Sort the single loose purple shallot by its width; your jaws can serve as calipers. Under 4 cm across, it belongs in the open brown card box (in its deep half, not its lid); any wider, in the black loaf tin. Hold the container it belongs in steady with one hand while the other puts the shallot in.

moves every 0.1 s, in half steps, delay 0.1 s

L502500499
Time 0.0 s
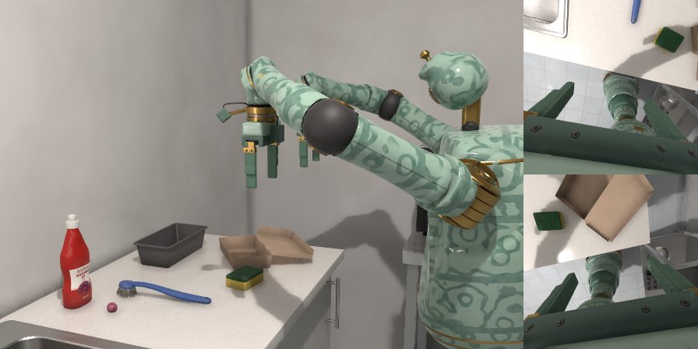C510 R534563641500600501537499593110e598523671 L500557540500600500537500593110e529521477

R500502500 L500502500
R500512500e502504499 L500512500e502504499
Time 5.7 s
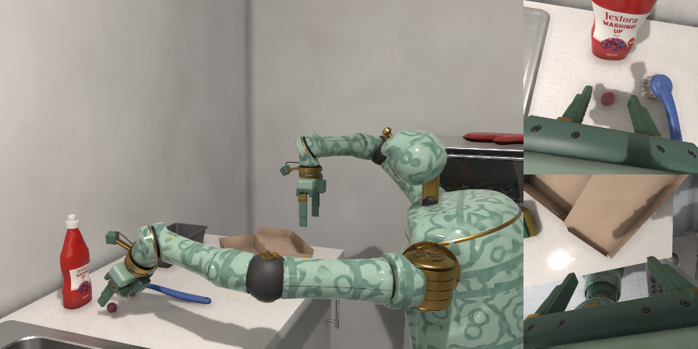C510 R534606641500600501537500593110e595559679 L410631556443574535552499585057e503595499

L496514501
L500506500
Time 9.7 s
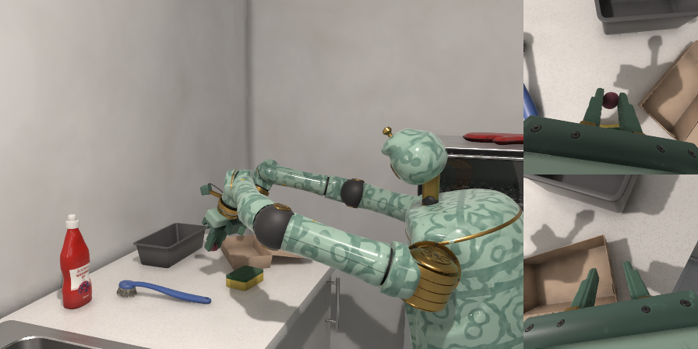C510 R479627678455586474474515595040e574593677 L465615609462586534568501574023e508576522

R498520494501498502460
R499510498
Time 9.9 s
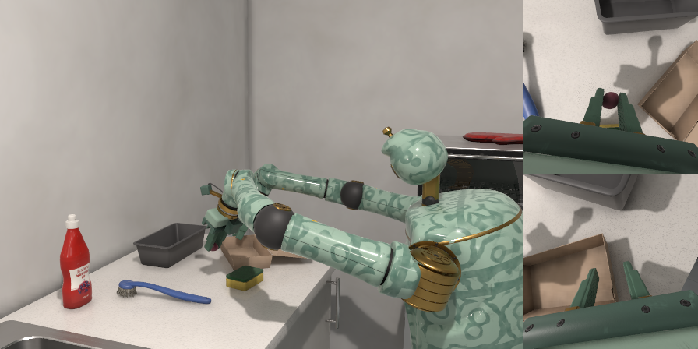C510 R479630678455586474474515595040e574594677 L465615609462586534568501574023e508576522

hold
R501500497
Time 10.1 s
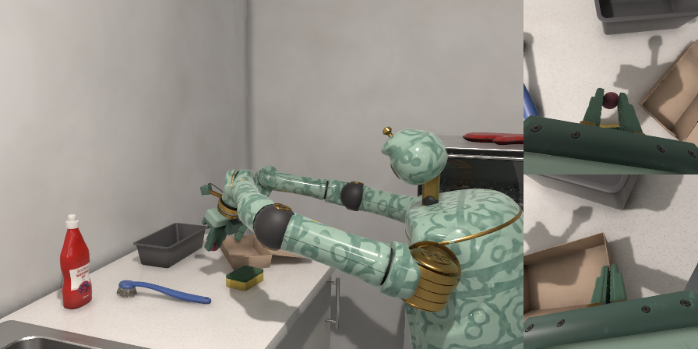C510 R479631678455585474473515595002e574595678 L465615609462586534568501574023e508576522

hold
hold
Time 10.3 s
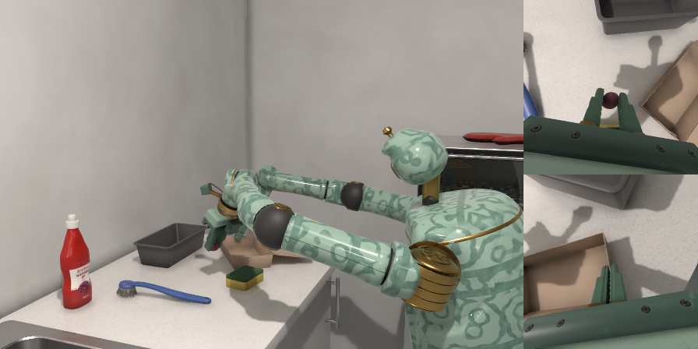C510 R479631677455586474473515595002e574595678 L465615609462586534568501574023e508576522

hold
hold
L525498525499502498500e509488522
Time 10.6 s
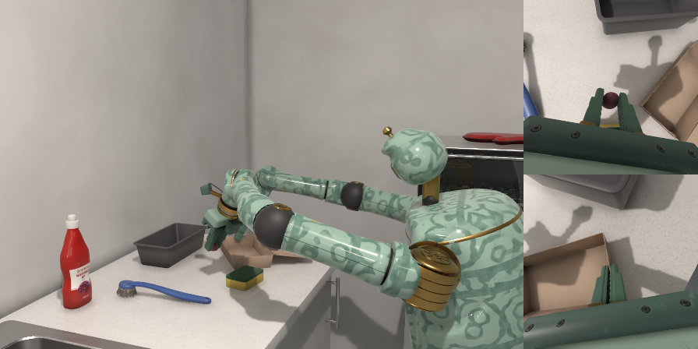C510 R479631677455586474473514595002e574595678 L465615609462586534568501574023e508576522

L548498550497504499500
L567496570497504499500
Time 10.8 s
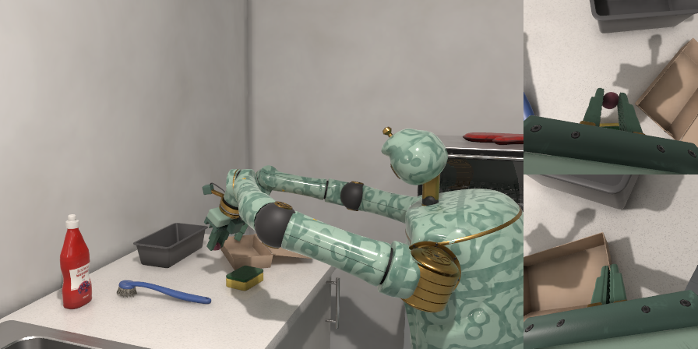C510 R479631677455586475473514595002e574595678 L468615612463586534568500573023e508575523

L574498578497506497500
L576504584496506495500
